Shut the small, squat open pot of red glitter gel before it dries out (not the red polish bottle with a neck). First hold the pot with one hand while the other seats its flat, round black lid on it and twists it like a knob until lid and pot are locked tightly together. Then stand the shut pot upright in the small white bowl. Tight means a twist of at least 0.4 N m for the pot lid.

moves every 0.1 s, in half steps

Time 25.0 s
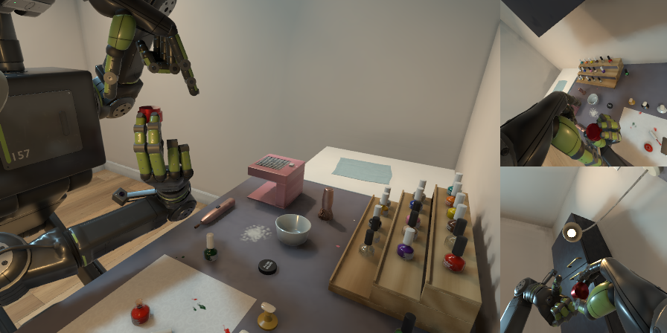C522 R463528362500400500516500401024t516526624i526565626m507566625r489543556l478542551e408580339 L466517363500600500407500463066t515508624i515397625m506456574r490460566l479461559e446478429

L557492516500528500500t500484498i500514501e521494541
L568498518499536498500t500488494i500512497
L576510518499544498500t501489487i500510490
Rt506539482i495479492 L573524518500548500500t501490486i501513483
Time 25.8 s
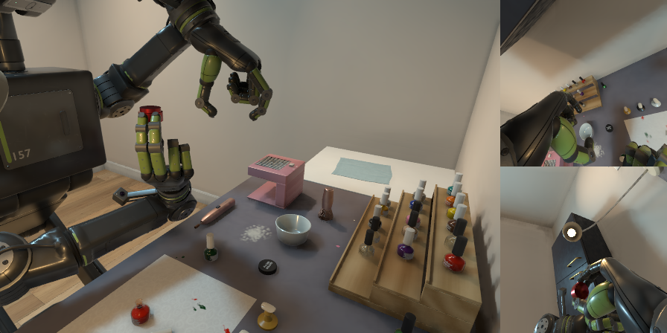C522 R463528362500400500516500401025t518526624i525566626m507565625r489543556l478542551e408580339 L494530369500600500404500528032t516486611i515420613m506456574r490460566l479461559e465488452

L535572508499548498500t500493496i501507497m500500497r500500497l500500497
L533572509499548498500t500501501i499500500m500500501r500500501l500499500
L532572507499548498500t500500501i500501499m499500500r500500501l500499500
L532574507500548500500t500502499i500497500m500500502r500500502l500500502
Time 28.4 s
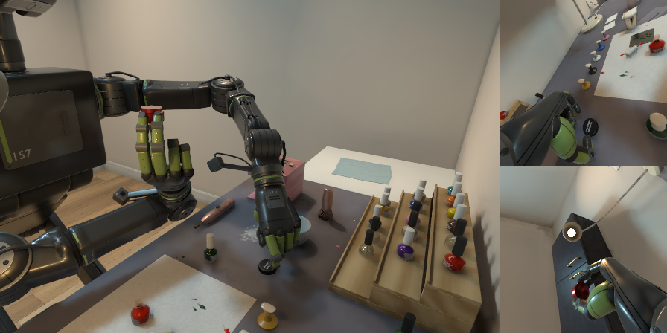C522 R463528363500400500516500401024t516526624i524566626m505565625r489543556l478542551e408580339 L509598372500600500475500597029t516484607i516422608m506457574r490460566l479461559e483534467

hold
L500516500
L502532499
L500538500
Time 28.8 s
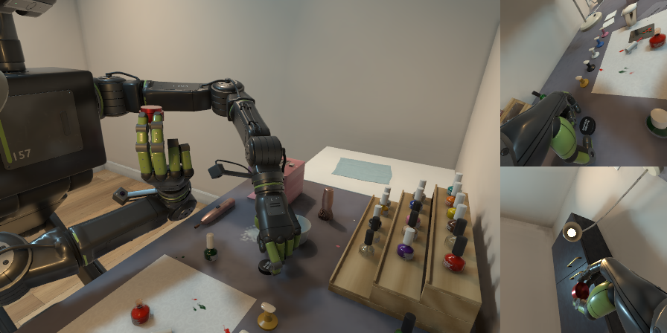C522 R463528363500400500516500401024t516526624i524566626m505565625r489543556l478542551e408580339 L510603372500600500475500597029t516484607i516422608m506457574r490460566l479461559e483536466

L500530500
Rt502538483m501482491 L498518501
hold
L497498499
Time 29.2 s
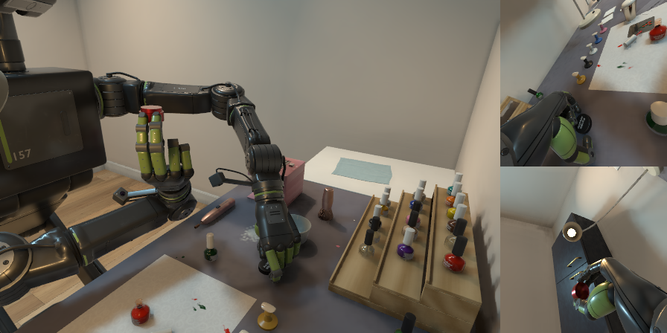C522 R463528363500400500516500401024t515526624i524566626m506566625r489543556l478542551e408580339 L510606372500600500475500597029t516484607i516422608m506457574r490460566l479461559e483539466

hold
Lt501495500i501505500
hold
Li501505500
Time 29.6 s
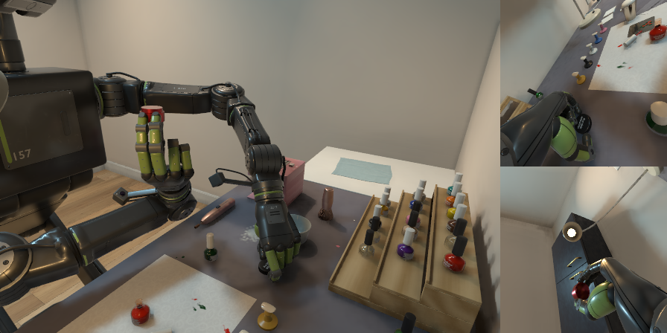C522 R463528363500400500516500401024t513527624i525566626m507566625r489543556l478542551e408580339 L510606372500600500475500597023t517480607i517427608m506457574r490460566l479461559e483539466

Lt500497500i500505500
Li500505500
Rt506538483m499480491 Li500505500
Lt500502500i500501500
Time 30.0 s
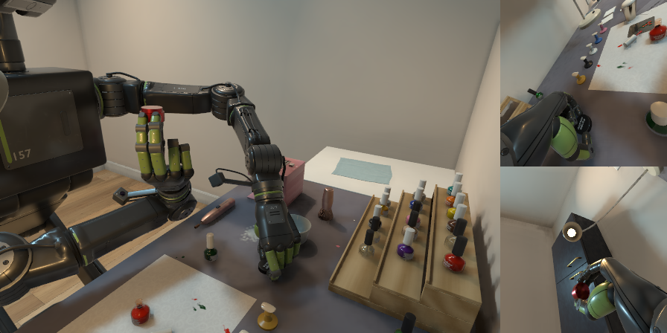C522 R463528363500400500516500401024t513527624i525566626m507566625r489543556l478542551e408580339 L510606372500600500475500597020t516478607i517431608m506457574r490460566l479461559e483539466

Lt500499499i500502499m500500498r500500499l500500499
Lt500498499m500500497r500500497l500500497
Rt507538483i496478491 Lt501495499i501504499m500500497l501500497
Lm500500497r500500497
Li501505499m500500497r500500497l501499498
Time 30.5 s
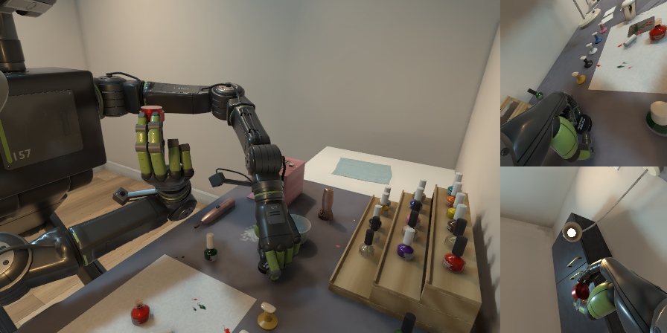C522 R463528363500400500516500401025t514526624i525565625m507566625r489543556l478542551e408580339 L510606372500600500475500597019t517478606i517431607m506457571r490460563l479461557e483539466

Lt500496499m500500497l500500498
L497496499m500500497r500500497l500500498
L497490499t500497499m500500497l500500498
L497482499
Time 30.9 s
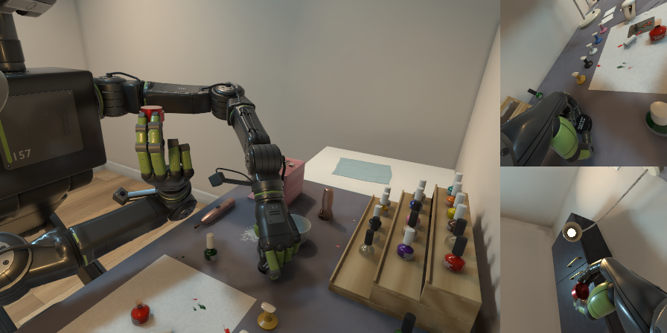C522 R463528363500400500516500401025t514526624i525565625m507566625r489543556l478542551e408580339 L510606372500600500475500597018t517477607i517431608m506456567r490460560l479460554e483538466

L497470499m500499498r500499498l500499499
Rt507538483 L497460499
L497450499500494500500e499472503
L497440499500488500500m500500499r499499499l500499499e498460504
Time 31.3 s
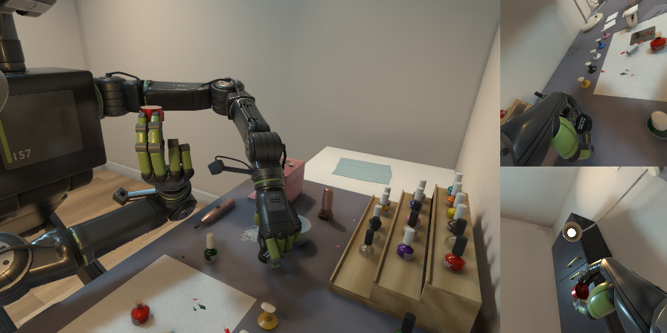C522 R463528363500400500516500401025t516526624i525566625m507566625r489543556l478542551e408580339 L510598372500600500474500596019t517477607i517431608m506455565r491459558l479459553e483535467

L497432499500482500500
L497428499500476500500
L497426499500470500500
L497426499500464500500
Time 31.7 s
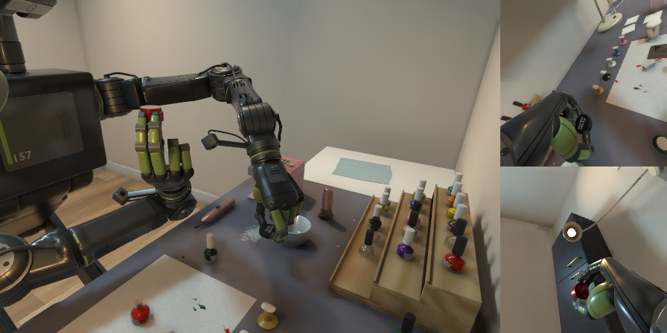C522 R463528363500400500516500401025t516526624i525566625m507566625r489543556l478542551e408580339 L510583372500600499457501590018t517477607i517431608m506456565r490458557l478458552e482525468

L497426499500462500500
L496428498500462500500
L496428498500462500500e490450485
L494426499501462502500e488448482
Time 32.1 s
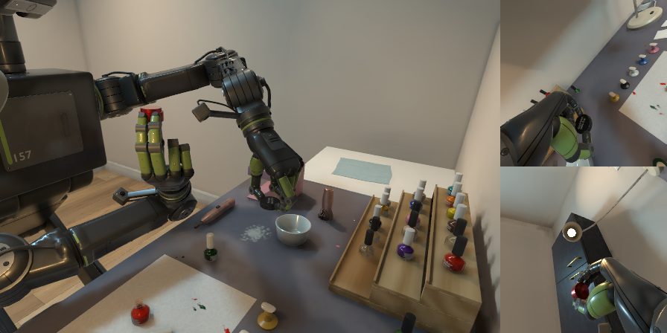C522 R463528362500400500516500401025t516526624i525566625m507566625r489543556l478542551e408580339 L510568372500600499433501575018t517477607i517431608m506456565r490458557l478458552e480515467

L496426501501462502500e486452480
L494430499500462500500
L492428498502462499500
L486428497502462499500
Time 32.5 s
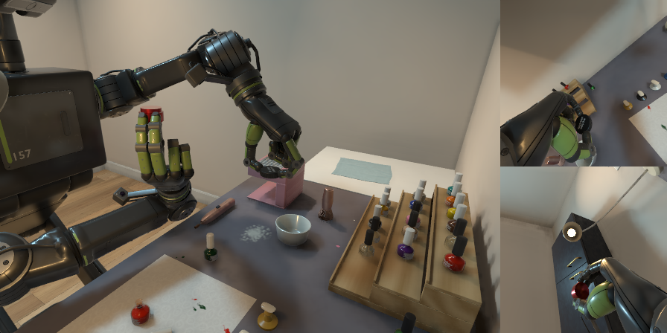C522 R463528363500400500516500401025t516526624i525566625m507566625r489543556l478542551e408580339 L509553373500600500415501552018t517477607i517431608m506456565r490458557l478458552e476505462

L482428495500462500500
L479428495500462500500e475454464
L472430495501462502500e471452462
L467434494501462502500e469456458
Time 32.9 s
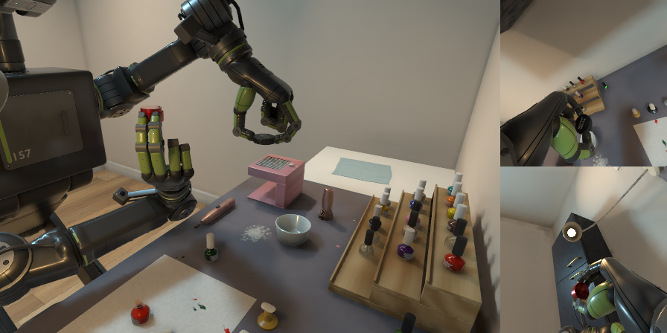C522 R463528363500400500516500401025t516526624i525566625m507566625r489543556l478542551e408580340 L505538372500600499403500526018t517477607i517431608m506456565r490458557l478458552e471496455

L462438490500462500500
L457442491502462499500
L452446490502462499500
L446452489500462500500
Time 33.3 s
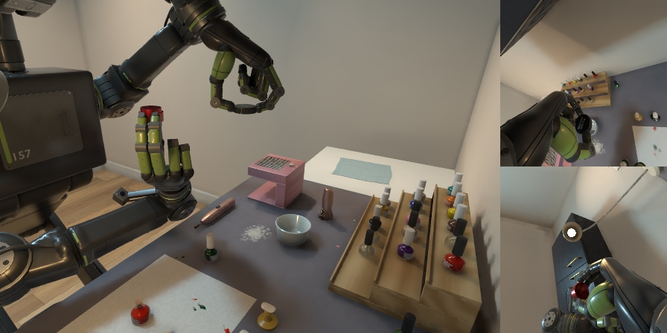C522 R463528362500400500516500401025t516526624i525566625m507566625r489543556l478542551e408580340 L497526370501600500400501497018t517477607i517431608m506456565r490458557l478458552e464488446

L440456488501462502500
L438462487501464502500
L435472486500468500500e455474456
L432482486500474500500e447468461
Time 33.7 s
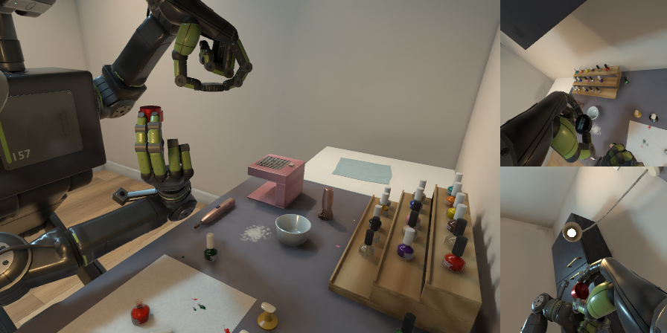C522 R463528362500400500516500401025t516526624i525566625m507566625r489543556l478542551e408580340 L484518367500600499404500471018t517477607i517431608m506456565r490458557l478458552e455482436

L429492485500478500500e449472467
L429502485500484500500e452476472
L438512487501492502500e465482481
L446516489e480492485
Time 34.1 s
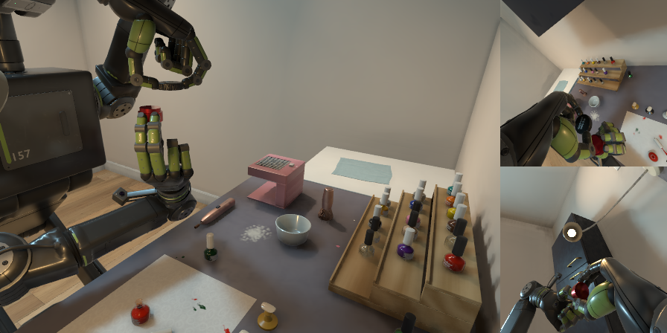C522 R463528362500400500516500401025t516526624i525566625m507566625r489543556l478542551e408580340 L469518364501600500409500459018t517477607i517431608m506456564r490458557l478458552e445477430

L458516492e497504488
L469514494500500500500e503508491
L483508497
hold
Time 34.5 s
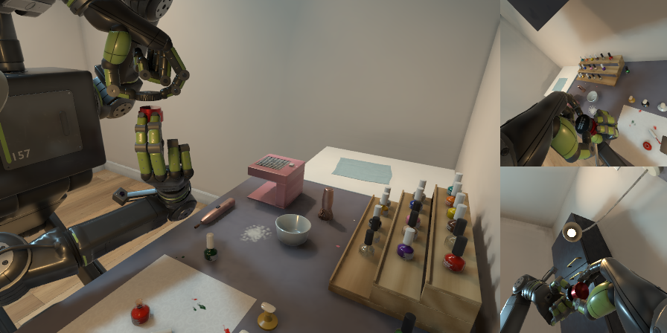C522 R463528362500400500516500401025t516526624i525566625m507566625r489543556l478542551e408580340 L463521362500600500409500459018t517477607i517431608m506456564r490458557l478458552e444477428

L497498502
hold
hold
L501502502
L501506502498500501500
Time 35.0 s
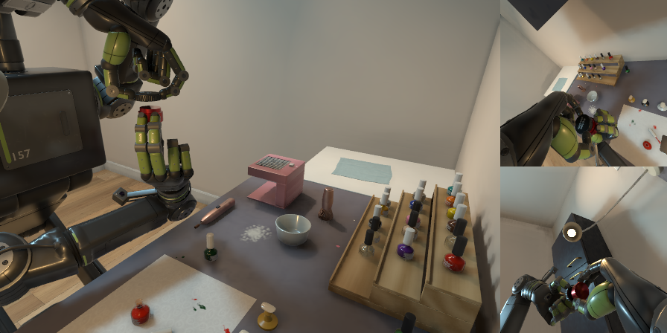C522 R463528362500400500516500401025t516526624i525566625m507566625r489543556l478542551e408580340 L463522363500600500409500459018t517477607i517431608m506456564r490458557l478458552e445477429

Rt506539483 L499510503
L498512501
L498510501
L498506501
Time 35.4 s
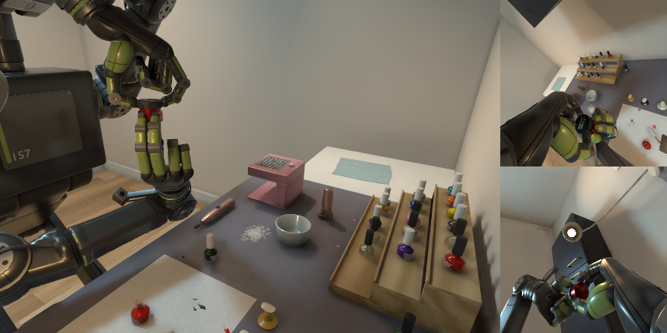C522 R463528362500400500516500401025t518526624i525566625m507565625r489543556l478542551e408580340 L463525363500600499409499459018t517477607i517431608m506456564r490458557l478458552e446478429

L498504501
L498502501
L498500501
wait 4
L499500503
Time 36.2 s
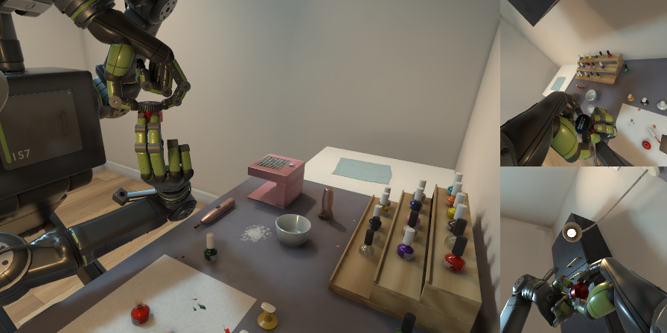C522 R463528362500400500516500401025t518526624i525566625m507565625r489543556l478542551e408580340 L463525363500600499409499459018t517477607i517431608m506456564r490458557l478458552e446478429

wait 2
L498500501
hold
R497496499500498500500t503539483 L498500501499502498500
R498496501500486500500e491512497 L498500501499516498500
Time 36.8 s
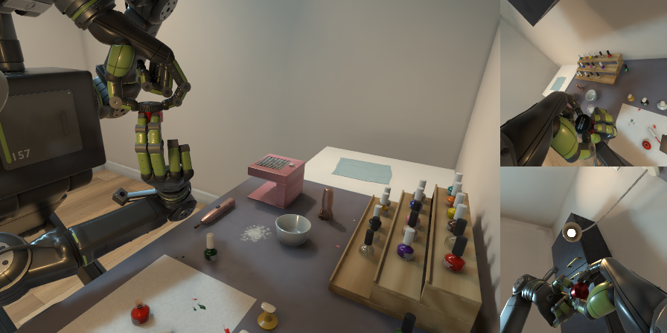C522 R463528362500400500517500401024t518526624i525566625m507565625r489543556l478542551e408580339 L463526363500600499408500460018t517477607i517431608m506456564r490458557l478458552e446478429

R497496502500472500500e481522494 L498498501500534500500
R497496502500456500500 L498500501500552500500
R497498502500444500500 L498500501500566500500
R499498503500436500500 L500500500500576500500e540508562
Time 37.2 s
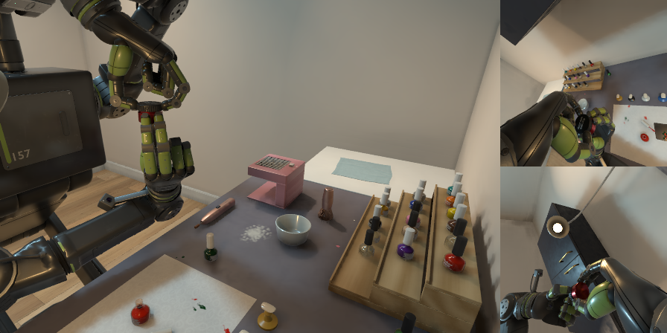C522 R463528362500400500546500411024t516526624i525565625m507565625r489543556l478542551e403583335 L463526363499600499400499494018t518477607i517431608m506456564r490458557l478458552e452478438

R498498501500432500500 L500498500498580501500
R497498502500430500500 L498498501498580501500
R497498502500430500500 L498500501499580498500t498498499i501505498r500499500
R497498502500432500500e469476441 L500498500499582498500e545540552
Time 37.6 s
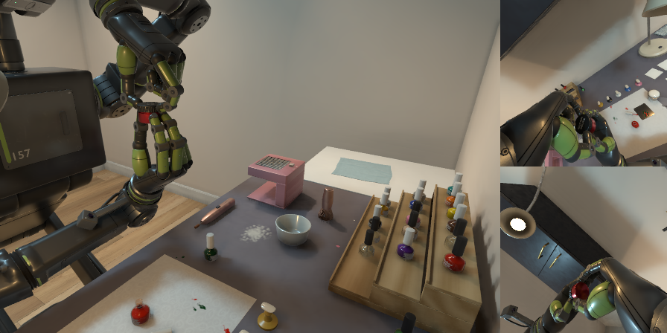C522 R463528363500400499584501445024t516526624i525565625m507565625r489543556l478542551e396582325 L463526363499600499414499552018t518477607i517431608m506456564r490458557l478458552e462484451

R496498501500432500500 L499498498500582500500
R496498501500432500500 L499498498500580500500
R497498499499432498500 L500500500498580501500
R497498499499432498500e475456449 L500500500498580501500
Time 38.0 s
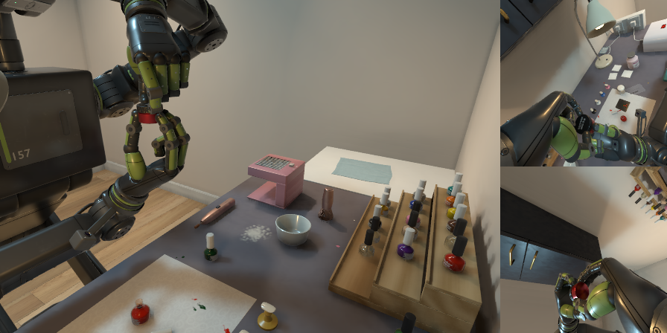C522 R463528363500400498600500493024t516526624i525565625m507565625r489543556l478542551e389576313 L463526362498600500459499591018t517477607i517432607m506456564r490458557l478458552e471495458

R496498501500432500500 L500500500500580500500
R494498499502432499500 L500498500500580500500e523546484
R496498498502436499500 L498498501501574502500
R496496498499450498500 L498498501501560502500
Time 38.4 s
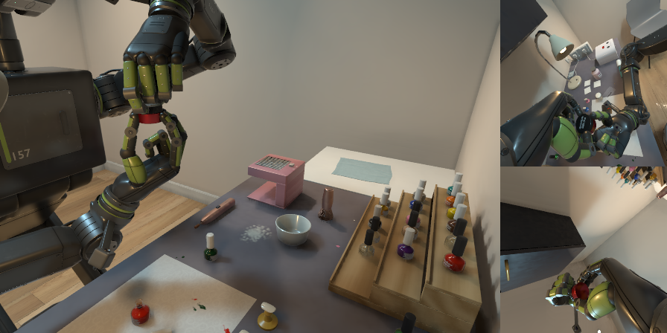C522 R462528363500400498591500541025t515526624i525565625m507566625r489543556l478542551e385566305 L463526362499600501515500599019t518477607i517431608m506456564r490458557l478458552e476505455

R497498499499464498500 L498500501501544502500
R497498499500480500500t509539483 L497500502500524500500
R498498501500492500500 L497498502500510500500
Rt512538483m497478490 Lt496497498
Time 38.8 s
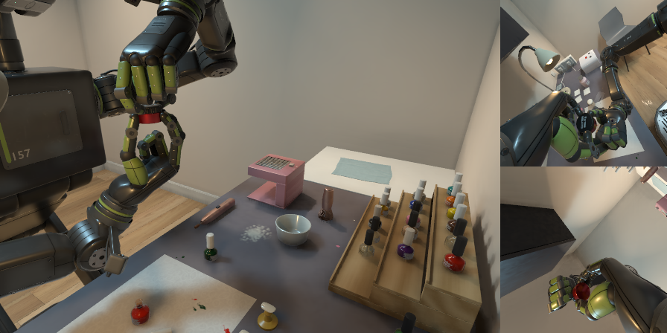C522 R462528363501400498583500556024t511527624i525565625m508568625r489543556l478542551e385563303 L463526362498600501535500594019t519477607i517431608m506456564r490458557l478458552e477508452

hold
L498498501500498500500
Rt513538483 L500498500500488500500i501506498
L500498500500476500500
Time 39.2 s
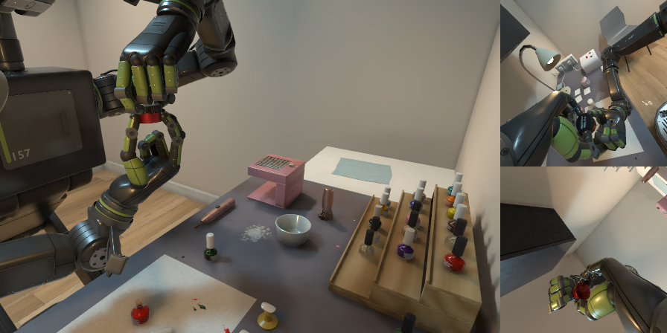C522 R463528363501400498583500556025t513527624i524565625m506567625r489543556l478542551e385563303 L463526362498600501532500595019t519477607i517431608m506456564r490458557l478458552e477508452

L498496501500470500500
L498496501500470500500t497498499i501505499e492480517
L498496501499480498500t499499500i500502500
Lt501501500i500499500
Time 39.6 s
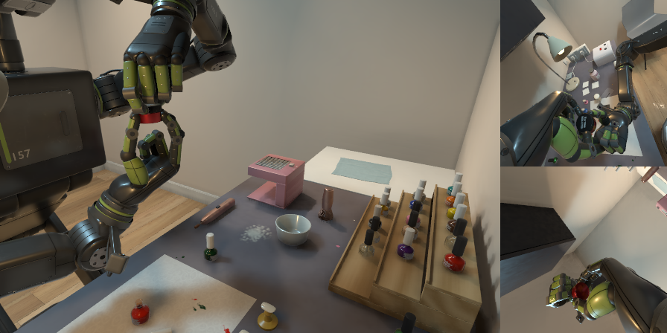C522 R462528363500400498583499556025t518526624i524566625m505566625r489543556l478542551e385563303 L463526362498600500512500599019t518478608i517431608m506456564r490458557l478458552e476504456

Lt501503500i500497500
Lt498505500i499495500
Rt503539483m500481491 Lt498506500i500494500m500501504r500501504l500501502
Rt500532487i497481493m501486493r500501499l500500499 Lt497504499i499495499m500500506l501503503
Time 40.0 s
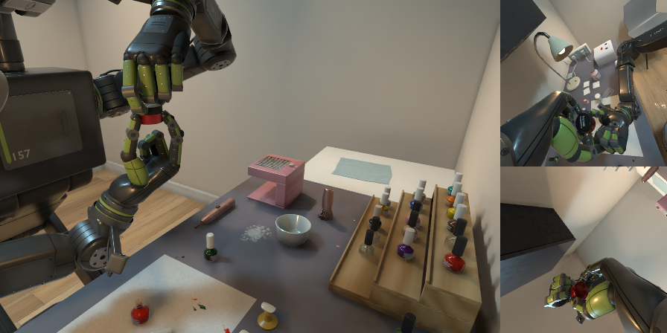C522 R462528363501400498583500556024t522526624i524566625m505564625r489543556l478542551e385563303 L463526362498600500512500599027t518482608i516426608m506456565r490458558l478459552e476504456

Rt497528490i497483494m501489495 Lt498501499i500498500m500500506l500501503
Rt497529489 L498496501t499499499m500500506r500500502
Rt497530489i497482494 L498484501i500501500r500500502l500500502
L497468502t500499500r500500502
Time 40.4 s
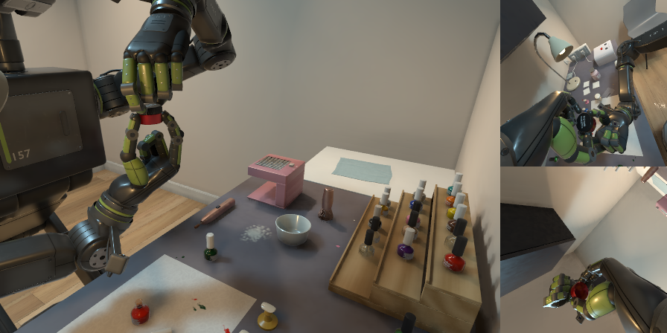C522 R462528363501400498583500556024t521526624i523566625m506563624r490543555l478542550e385563303 L463526362498600500512500599028t516483607i516423608m506456572r490459562l478460555e475504456

Rt498531489i498481494m500488495 L496454501m500500501r500500502
Rt498532488 L496448501r500500502l501500502
L498464501r500500502
hold
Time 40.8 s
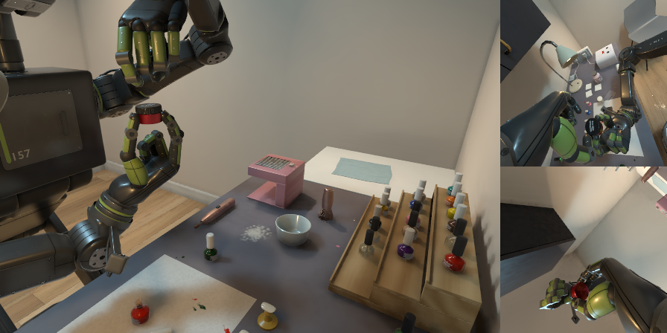C522 R462528363501400498583500556025t518526624i524566625m506564625r490543555l478542550e385563303 L463516362498600500512500599027t516483607i516424608m506456574r490459564l479461558e473500453

Lr500501501l500500502
Lr500501501
Rm500486494
Lt501501504i500497506m500500505
